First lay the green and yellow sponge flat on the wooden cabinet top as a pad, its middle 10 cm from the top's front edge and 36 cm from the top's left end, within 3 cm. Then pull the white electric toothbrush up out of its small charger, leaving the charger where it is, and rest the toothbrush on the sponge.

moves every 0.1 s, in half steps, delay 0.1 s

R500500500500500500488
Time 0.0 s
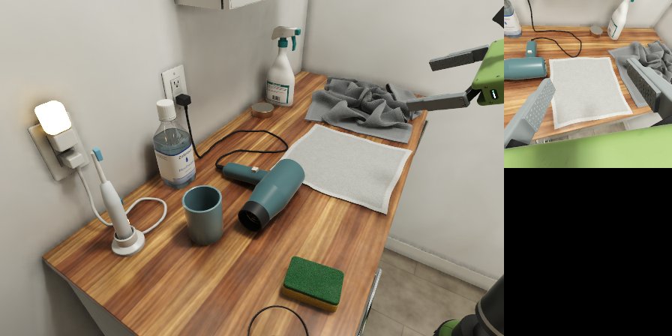C538 R581554385444547568556461573104

R499488498
R495470494
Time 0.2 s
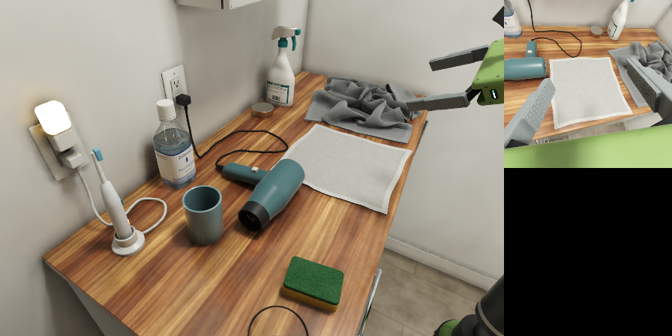C538 R581554385444547568556461573103

R476472474496498499500
R455498447491498495500
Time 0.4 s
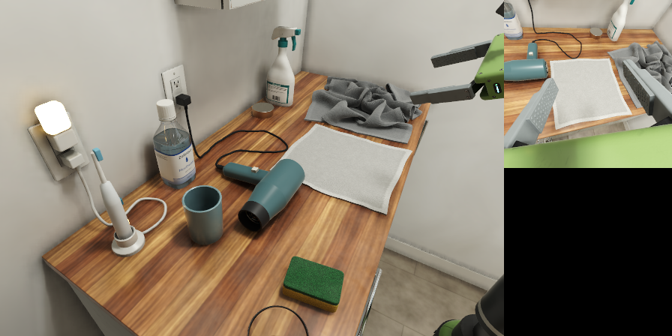C538 R580551384444547568556461573092

R436528427485496494500
R432546419481494492500
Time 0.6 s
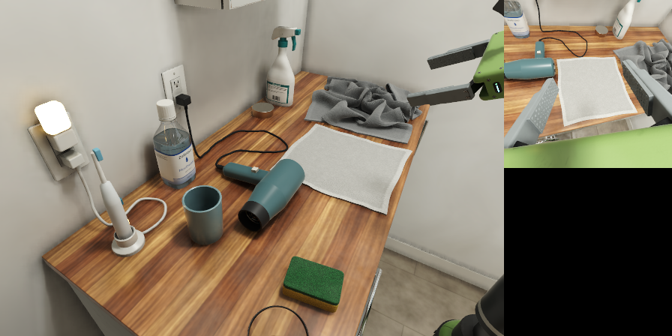C538 R575552378445551566555463575092

R431556417478492491500
R431562417476492491500
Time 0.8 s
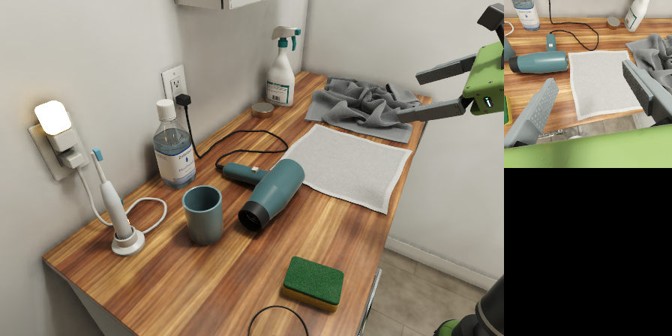C538 R568556370445556561553466578092

R432564419474492490500
R433566417474492490500
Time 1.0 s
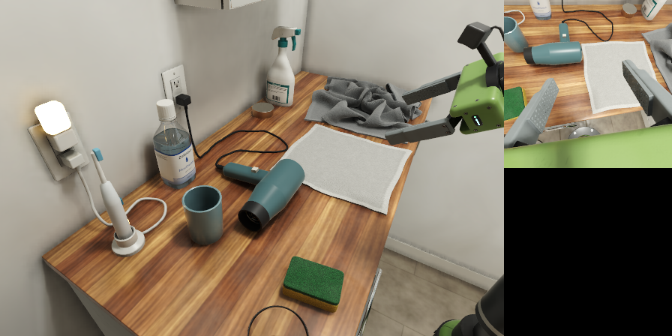C538 R561563362445563555550471582092

R433564417476492491500
R433564416476492491500
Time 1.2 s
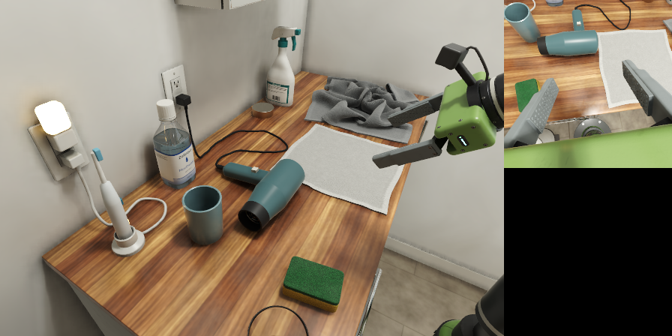C538 R555569353446569548547477585092

R433562417476492491500
R435564418474492490500
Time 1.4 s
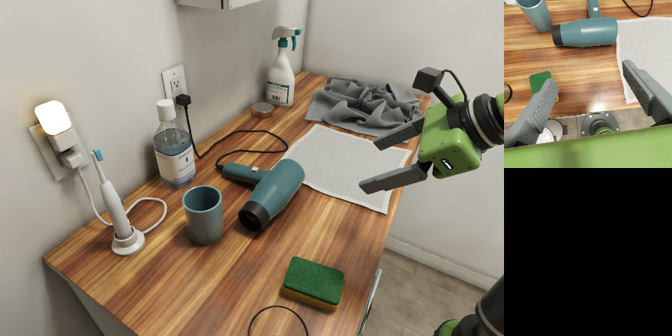C538 R548575345448575541544482588092

R434566420474494490500
R435568422476494491500
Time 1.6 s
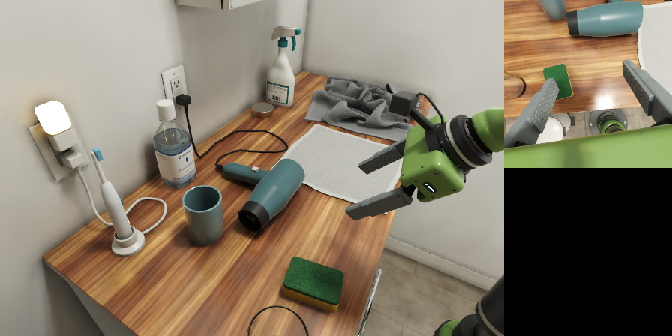C538 R540583335450581532541490591092

R440572428479492494500
R447576438483494495500
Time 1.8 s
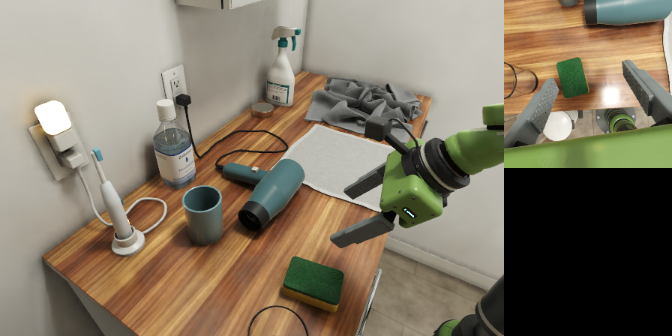C538 R535589329452584526540494592092

R460574459487496496500
R475564480
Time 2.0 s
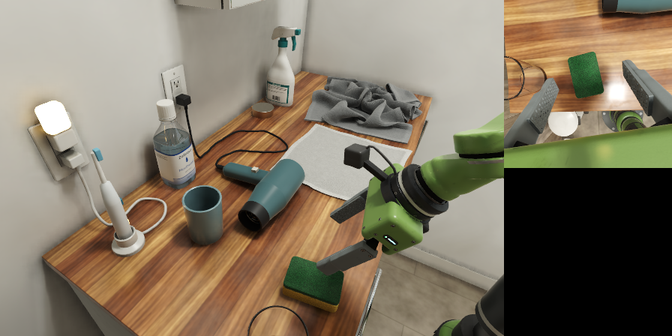C538 R530596323453586521538498593092

R489544495496498499500
R496522499
